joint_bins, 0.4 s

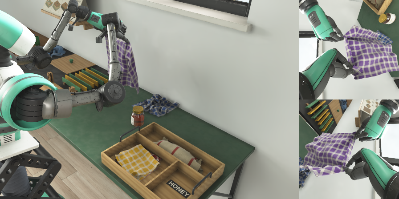R joints 85 16 -37 88 49 -84 -44, 631 -36 425, 70 -18 -69, 24 97 0, 0, tips 16 40 123, 17 54 124, 6 45 63, -10 43 56, -22 41 51. L joints 78 18 -23 92 48 -91 -54, 631 117 424, 70 18 -69, -25 97 0, 0, tips 15 -38 126, 16 -52 126, 6 -45 63, -10 -43 56, -22 -42 51. Torso joints 238. Base. Camera -244 -1034 888, 62 58 -52, 70 -71 5

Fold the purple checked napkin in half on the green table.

128 128 129 133 131 121 134 0 128 128 128 128 128 128 128 128 128 128 128 128 128 128 128 127 129 130 133 132 120 134 1 128 128 128 128 128 128 128 128 128 128 128 128 128 128 128 128 128 128 128
